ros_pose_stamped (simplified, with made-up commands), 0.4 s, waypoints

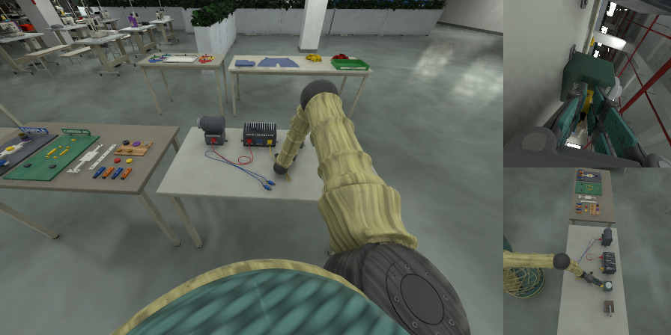R 766 -734 901, 52 -86 -2, 2 -1 100, 13. Base. Head -30 45. Camera 120 -41 1612, 61 -35 -71, -50 -87 0
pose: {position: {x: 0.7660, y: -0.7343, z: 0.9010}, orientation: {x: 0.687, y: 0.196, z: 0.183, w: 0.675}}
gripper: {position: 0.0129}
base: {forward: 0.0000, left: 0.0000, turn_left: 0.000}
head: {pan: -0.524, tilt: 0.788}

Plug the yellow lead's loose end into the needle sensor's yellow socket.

pose: {position: {x: 0.7829, y: -0.7446, z: 0.9013}, orientation: {x: 0.687, y: 0.198, z: 0.186, w: 0.674}}
gripper: {position: 0.0001}
base: {forward: -0.0008, left: 0.0000, turn_left: 0.000}
head: {pan: -0.507, tilt: 0.797}
